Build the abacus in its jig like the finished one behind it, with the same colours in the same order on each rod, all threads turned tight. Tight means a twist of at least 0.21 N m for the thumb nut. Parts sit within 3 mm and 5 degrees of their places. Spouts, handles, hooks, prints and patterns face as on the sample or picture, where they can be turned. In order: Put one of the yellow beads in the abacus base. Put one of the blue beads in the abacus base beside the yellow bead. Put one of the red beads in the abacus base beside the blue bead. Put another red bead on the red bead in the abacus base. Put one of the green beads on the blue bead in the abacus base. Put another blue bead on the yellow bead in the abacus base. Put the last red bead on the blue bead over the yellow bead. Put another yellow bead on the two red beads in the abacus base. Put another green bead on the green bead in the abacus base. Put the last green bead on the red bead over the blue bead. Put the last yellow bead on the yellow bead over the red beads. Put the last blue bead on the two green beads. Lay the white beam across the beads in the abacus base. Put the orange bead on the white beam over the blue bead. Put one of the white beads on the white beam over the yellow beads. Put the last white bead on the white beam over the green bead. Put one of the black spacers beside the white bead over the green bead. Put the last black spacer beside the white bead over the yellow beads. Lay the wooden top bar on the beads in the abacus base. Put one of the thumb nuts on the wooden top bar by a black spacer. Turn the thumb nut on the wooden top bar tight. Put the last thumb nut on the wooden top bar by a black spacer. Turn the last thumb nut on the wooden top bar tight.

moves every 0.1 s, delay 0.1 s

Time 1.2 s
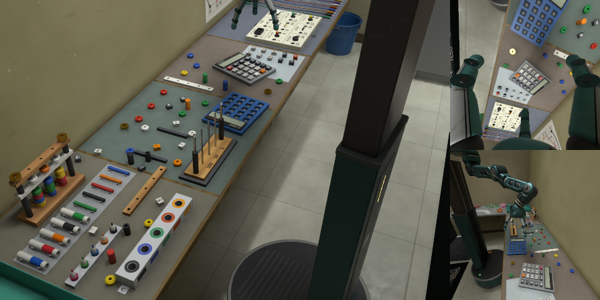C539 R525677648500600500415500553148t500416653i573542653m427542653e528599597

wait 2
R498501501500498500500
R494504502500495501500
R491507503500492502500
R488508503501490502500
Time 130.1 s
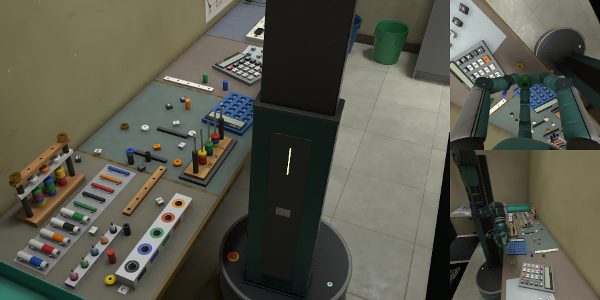C539 R554701644503600503482504402022t500480652i517510651m484509652e568663563

Ri486490492m515490492 B493501483
Ri486490492m515490491 B496501492
Ri486490492m515490491 B495501499
R500500501i486490492m515490491 B487501504
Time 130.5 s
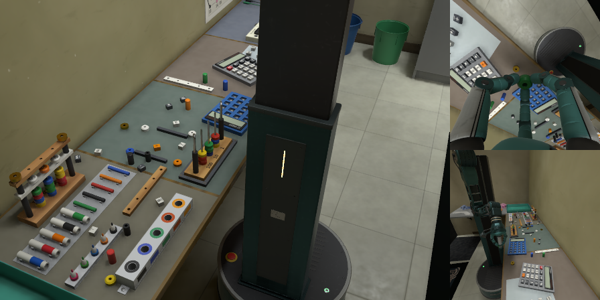C539 R557701641503600503478504403022t500480652i517510651m484509652e568663561

Ri486490492m515490491 B476501509
Ri486490492m515490491 B466500515
R498498495501499499500i486490493m515490492 B457500520
Ri486490493m515490492 B449499522
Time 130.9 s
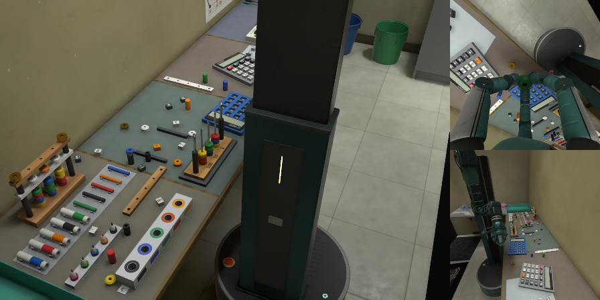C539 R551701632503600503480503402022t500480652i517510651m484509652e563663550

Ri486490492m515490491 B442499524
R500500500i485490492 B436498527
Ri485490492 B432498527
Ri486490492m515490492 B429498528
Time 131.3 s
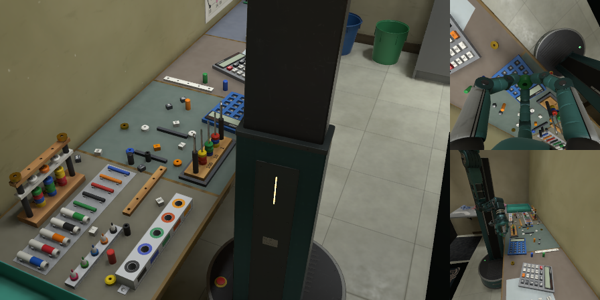C539 R537701609503600503487504401022t500480652i517510652m484509652e553663526

Ri486490492m515490492 B427498528
Ri486490492m515490492 B427497528
Ri486490492m515490492 B429497527
Ri486490492 B432498524
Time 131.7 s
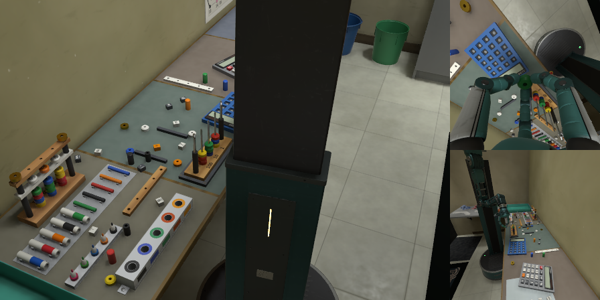C539 R521701578503600504494504400022t500480652i517510652m484509652e544663498

Ri486490492m515490491 B435498521
Ri486490492m515490491 B441498520
Ri486490492m515490491 B448498518
Ri486490492m515490492 B457499513
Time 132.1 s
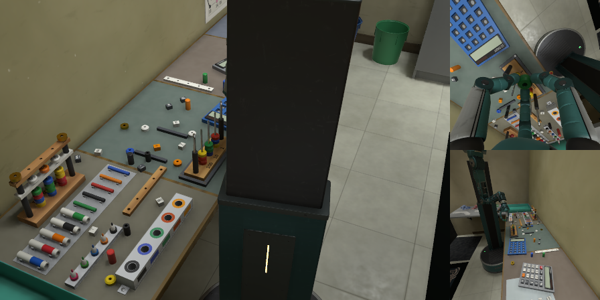C539 R510701552503600504501504400022t500480652i517510652m484509652e538663474

Ri486490492m515490492 B465499510
Ri486490492m515490492 B475499507
Ri486490492 B484499505
Ri486490492m515490491
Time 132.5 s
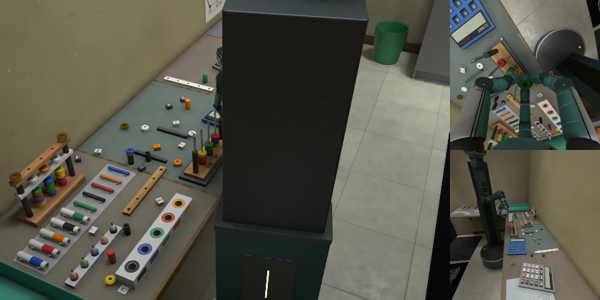C539 R505701538503600504504504400022t500480652i517510652m484509652e536663463

Ri486490492m515490491
Ri486490492m515490491
Ri486490492m515490492
Ri486490492m515490492
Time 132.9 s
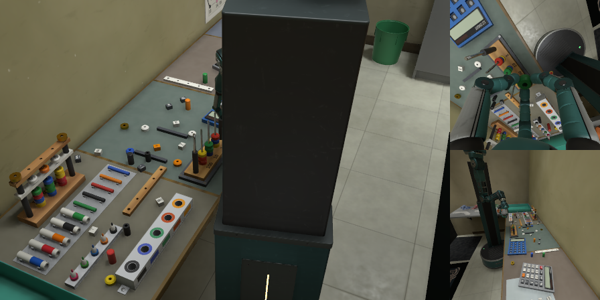C539 R505701538503600504504504400022t500480652i517510652m484509652e536663463

Ri486490492m515490492
Ri486490492m515490491
Ri486490492m515490491
Ri486490492m515490491
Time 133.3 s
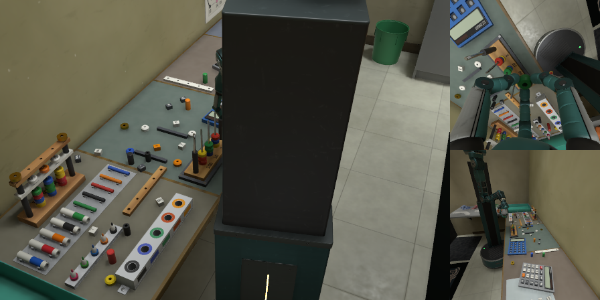C539 R505701537503600504504504400022t500480652i517510652m484509652e536663463

Ri486490492m515490492
Ri486490492m515490492 B500500500
Ri486490492m515490492
Ri486490492m515490492
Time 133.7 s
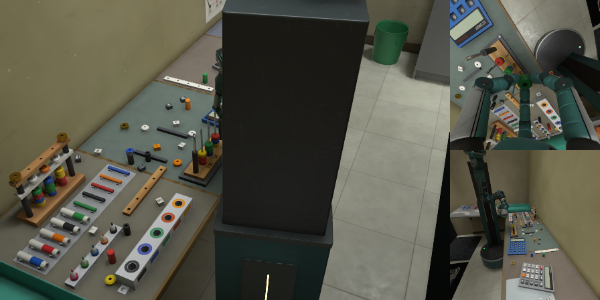C539 R505701537503600504504504400022t500480652i517510652m484509652e536663463

Ri486490492m515490491
Ri486490492m515490491
Ri486490492m515490491
Ri486490492m515490492
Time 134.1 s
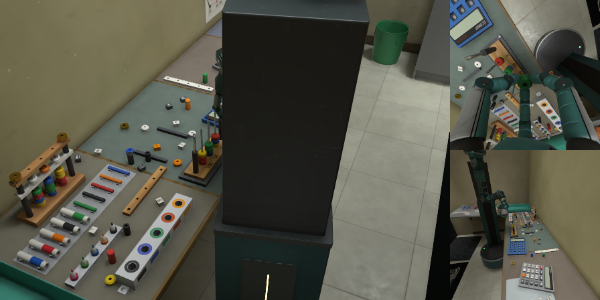C539 R505701537503600504504504400022t500480652i517510652m484509652e536663463

Ri486490492m515490492
R495500508500499500500i486490492m515490492
R487501519500498500500i486490492m515490491
R478503534500497500500i486490492m515490491
R471506544500496500500i486490492m515490491
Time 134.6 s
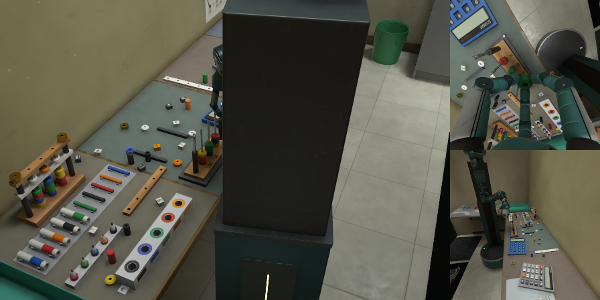C539 R500701544503600504506504400022t500480652i517510652m484509652e532663470

R473512540500496500500i486490492m515490492
R481518528500497500500i486490492m515490492
R491516513i486490492m515490492
R498507504i486490492m515490491
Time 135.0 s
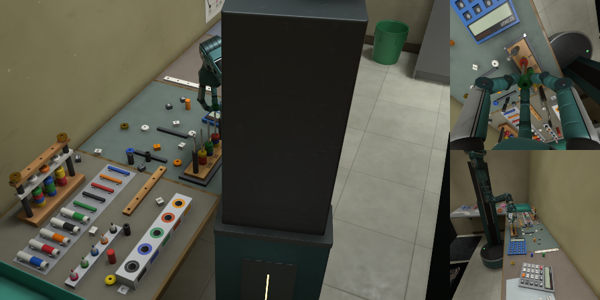C539 R492707557503600503510503401022t500480652i517510652m484509652e525661481

Ri486490492m515490491
R500500500500500501500i486490492m515490491
Ri486490492m515490492
Ri486490492m515490492
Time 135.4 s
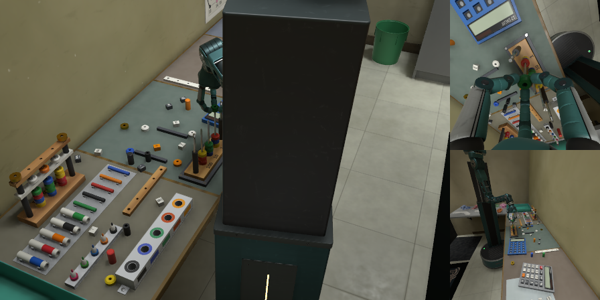C539 R492708557502600504510503401022t500480652i517510652m484509652e525661481

R500500500i486490492m515490492
Ri486490492m515490491
Ri486490492m515490491
Ri486490492m515490491
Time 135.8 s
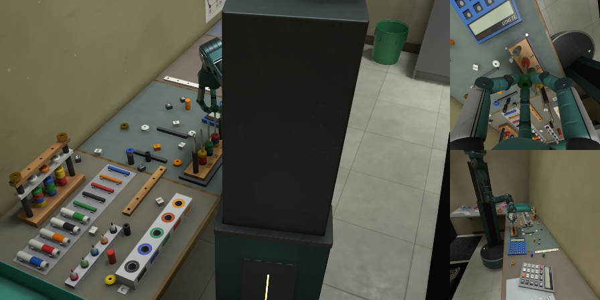C539 R492708557502600504510503401022t500480652i517510652m484509652e525661481

R500501500i486490492m515490492
R500506499i486490492m515490492
R501510499i486490492m515490492
R501512499i486490492m515490491
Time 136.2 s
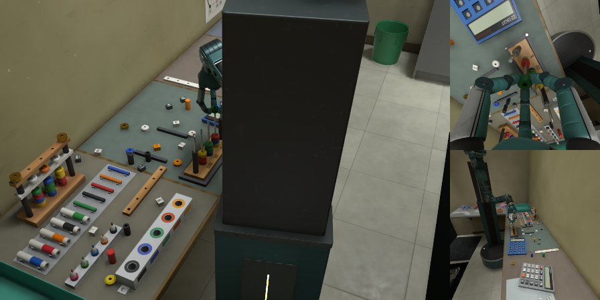C539 R492710557502600503510503401022t500480652i517510652m484509652e525661480

R501514500i486490492m515490491
R500522500i486490492m515490491
R500530500i486490492m515490491
R500536500i486490492m514490491
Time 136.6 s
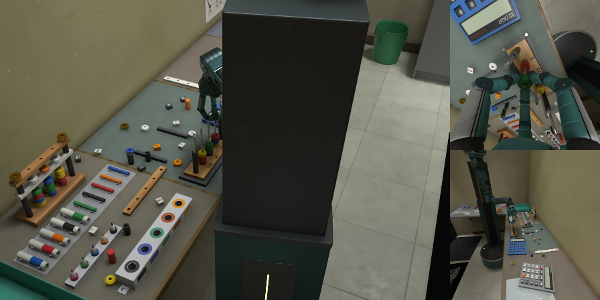C539 R492719557502600503510503401022t500480652i517510652m484509652e526661480

R501535499i486490492m514490492
R501528500i486490492m514490492
R500519500i486490492m514490492
R500509500i486490492m514490491
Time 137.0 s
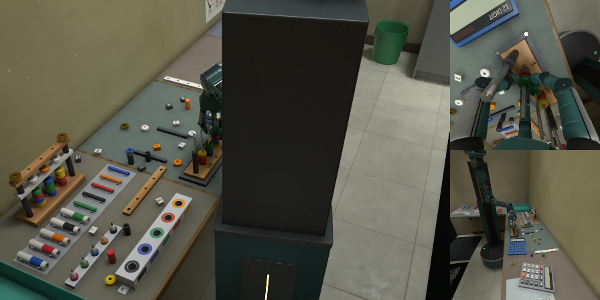C539 R492730557502600503510503401022t500480652i517510652m484509652e525661481

Ri486490492m514490491
Ri486490492m514490492
R500500500i486490492m514490492
Rt500509496i491493495m510494495
Rt500502499i498498499m502498499
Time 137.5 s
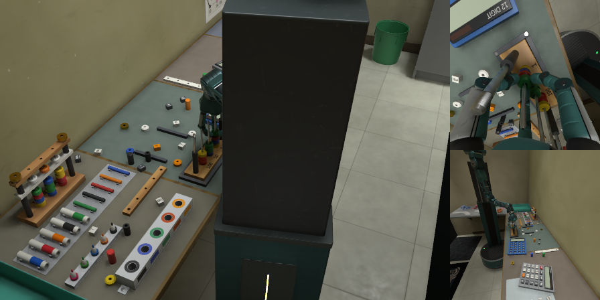C539 R492731557502600504510503401022t500480652i517510652m484509652e525661481

Rt500499500i501500500m499500500
Rt500498500i501501500m499501500
Rt500498500i502501500m499501500
Rt500498500i502501500m498501500
Rt500497500i503502500m497502500
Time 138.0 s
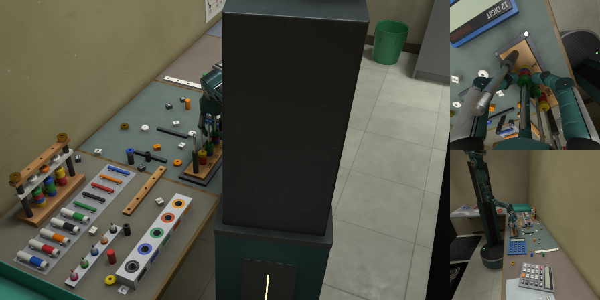C539 R492731557502600504510503401027t500478652i519511652m482510652e525661481

Rm496502500
Rt500498500i503501500m496502500
Rt500498500
hold
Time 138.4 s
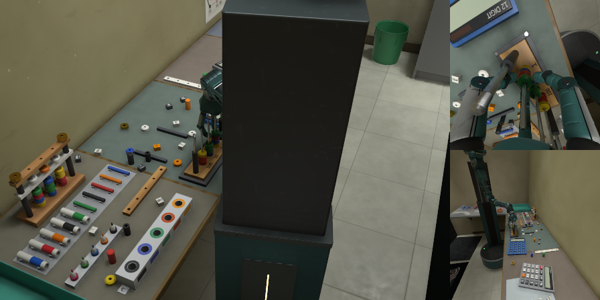C539 R492731557502600504510503401035t500474652i522513652m478513652e525661481

hold
R500496500
R500483500
R500468500
R500454500
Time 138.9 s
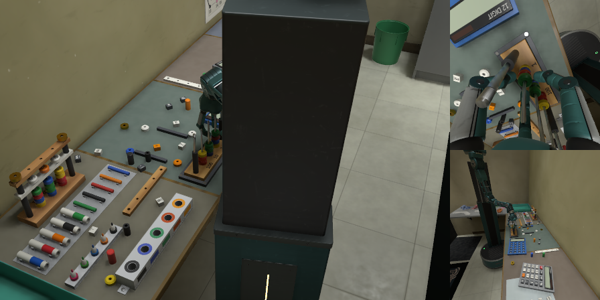C539 R492727557502600504510504401036t500473652i523513652m477513652e526661480

R499448496500498500500m499500500
R493451486500495500500
R487461473499491500500
R480477459499486499500
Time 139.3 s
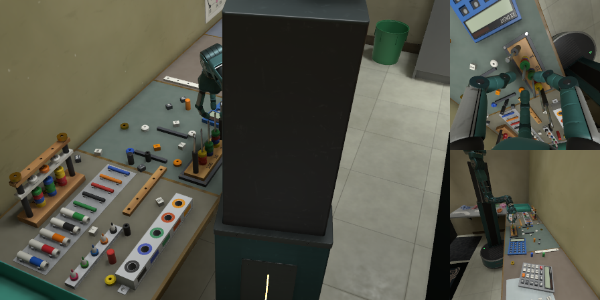C539 R490707553501600504515504401036t500473652i523513652m477513652e527662477

R476491449499483499500
R474499445499482499500
R474503446498482499500
R474507446498482499500
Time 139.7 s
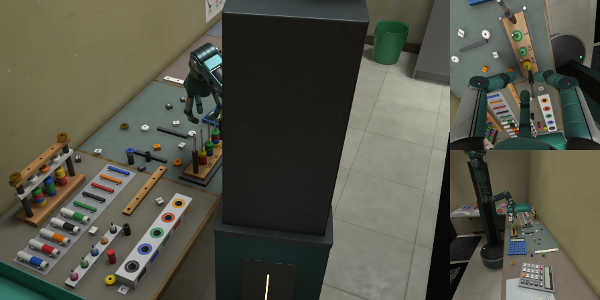C539 R481703533502600504538503407037t500473652i523513652m477513652e532663468

R475510447498482499500
R474512447498482499500
R474513447497481499500
R474513447497481499500
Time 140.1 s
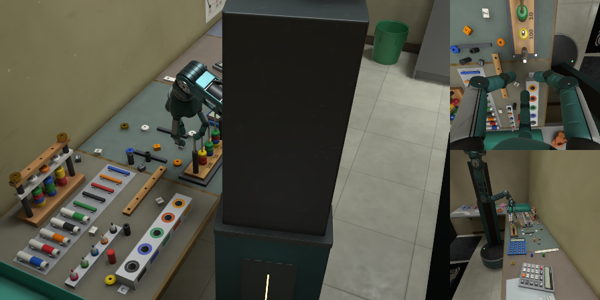C539 R471707511504600503560500420037t500473652i523513652m477513652e537663464

R473513447497481500500
R473514447497482500500
R472514447497482499500
R472514448497481499500
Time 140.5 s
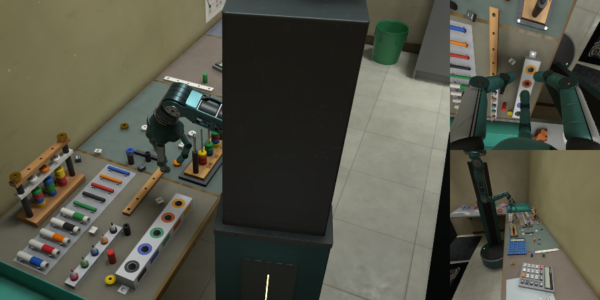C539 R461712489505600501579497439037t500473652i523513652m477513652e535663465

R472513448497481500500
R473514447497481500500
R473514447496482500500
R473514447496482500500
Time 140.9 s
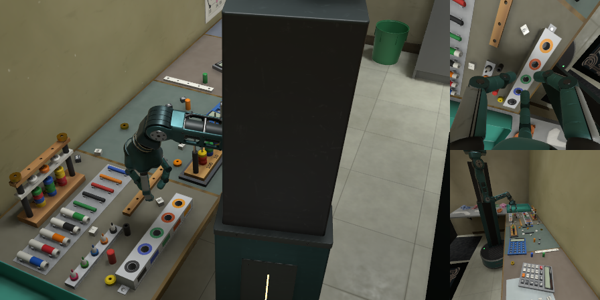C539 R450717467506600500592494462037t500473652i523513652m477513652e527663465

R473514448497481500500
R473515448498481500500
R473517449497482501500
R474520450497482501500
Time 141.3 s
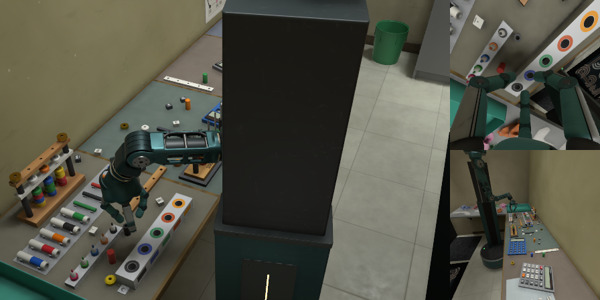C539 R439723446507600498599492488037t500473652i523513652m477513652e515660460

R476523453498484501500
R481525462498487501500
R487523474498491501500
R494514488
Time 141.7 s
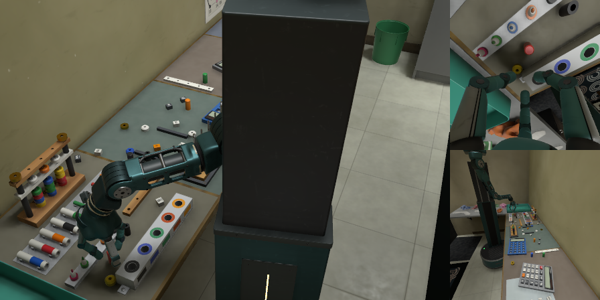C539 R431733428508600498599493509037t500473652i523513652m477513652e503656453

hold
R500500501500500501500
hold
hold
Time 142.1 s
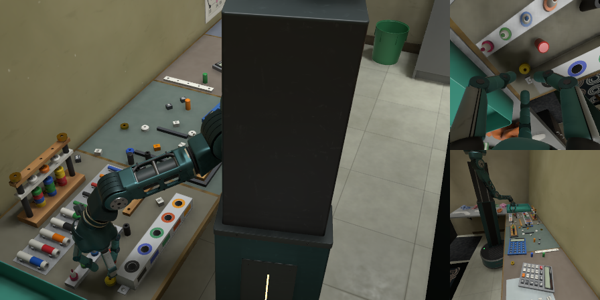C539 R430735426507600497599494512037t500473652i523513652m477513652e502655453

R500510501500498499500
R499521502499495499500
R500525502499495499500
R500523501499496500500
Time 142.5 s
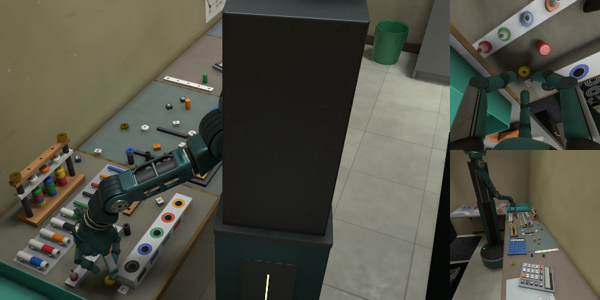C539 R430740427508600497598493516037t500473652i523513652m477513652e498654452

R501521500
R501518500
R500510499
hold
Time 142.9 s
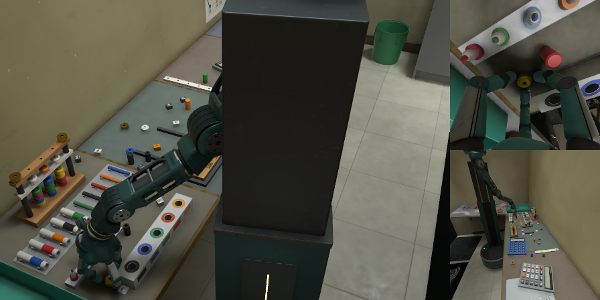C539 R430748427508600497598493518037t500473652i523513652m477513652e492650450

hold
R501500500
hold
R501501500
hold
Rt500500501
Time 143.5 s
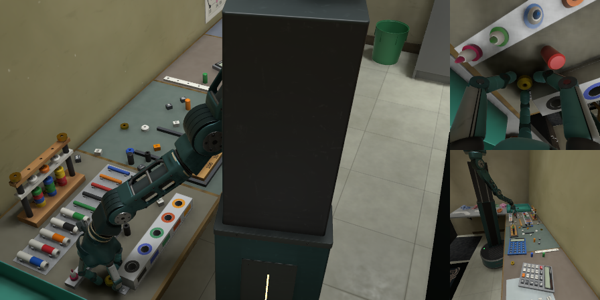C539 R430749427508600496598493518036t500474652i523513652m477513652e492650450

Rt500499501
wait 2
Rt500502500i498499500m502499500
Rt500504500i496498500m504498500
hold
Rt500504500i496498500m504498500
R501501501t500504500i496498500m504498500
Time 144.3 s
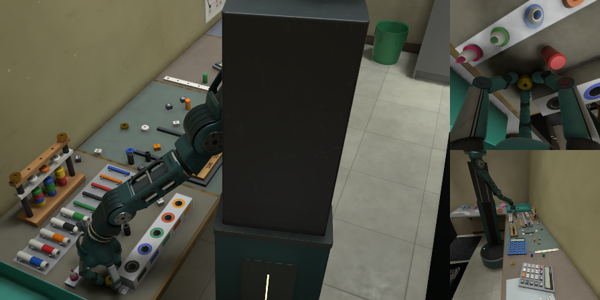C539 R430749427508600496598493518028t500478652i519511652m480511652e492650450

Rt500499500i499500500m501500500
Rt500504499i495497498m506497498
Rt500509496i489493494m512493494
Rt500514494i483490490m517490490
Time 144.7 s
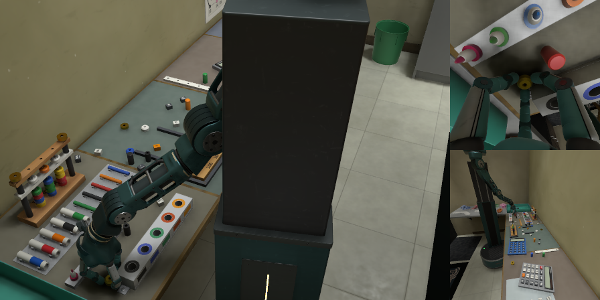C539 R430749427508600496598493518024t500480652i517510652m483510652e492650450

Ri484491491
hold
Rm515491492
hold
R500498500
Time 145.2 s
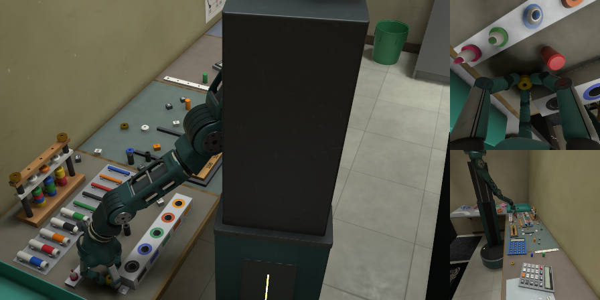C539 R430749427508600497598493518022t500481651i516509651m483510651e492650450

R498487500
R498473501
R504462505500501500500
R511458509501503500500
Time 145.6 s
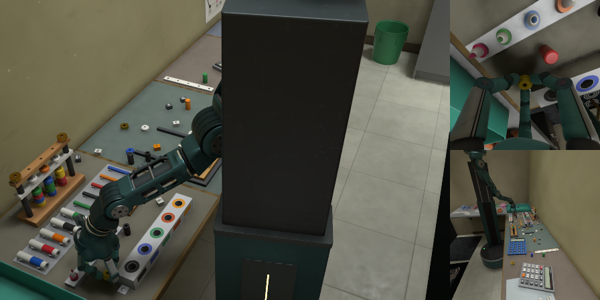C539 R430740428508600497598493518022t500481651i516509651m483510651e500655453

R521458516501505501500
R531461523501507501500
R539465528501508502500
R541467530501509503500
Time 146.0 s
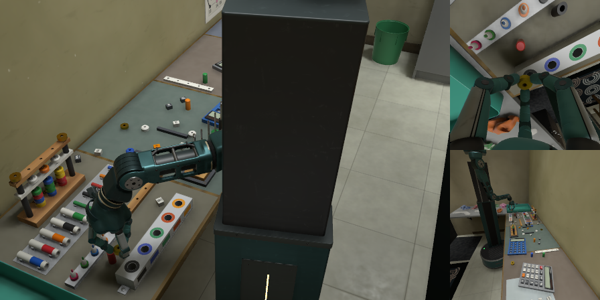C539 R441724436505600497599495509022t500481651i516509651m483510651e518661460

R542468530501510503500
R541469530501510503500
R541469531501510503500
R541469531501509502500
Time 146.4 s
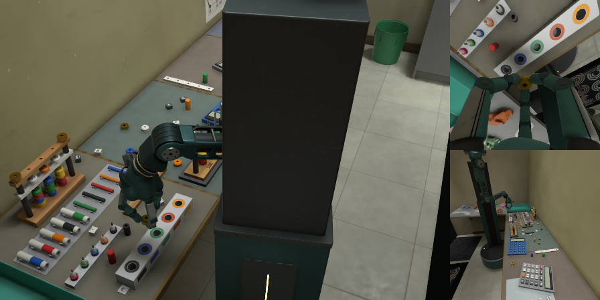C539 R458710448499600497600501495022t500481651i516509651m483510651e539663467

R537473527500508501500
R530478522500507500500
R519486515501505500500
R508494507
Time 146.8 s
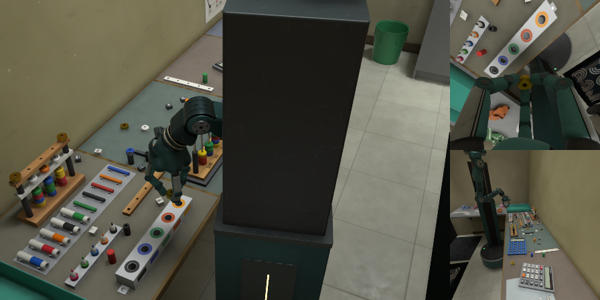C539 R470701458497600497599502486022t500481651i516509651m483510651e552661469

hold
R500500499500500499500
R500500500
R500500500
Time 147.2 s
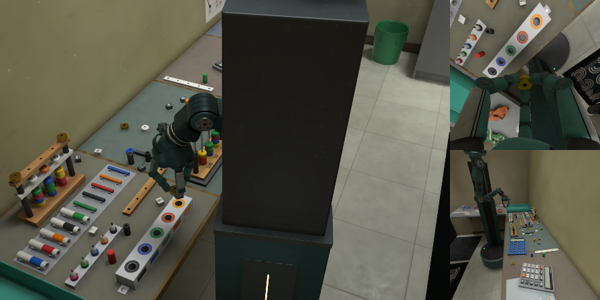C539 R471701458498600498599502485022t500481651i516509651m483510651e552661469

hold
B503500500
B511500500
B522500500
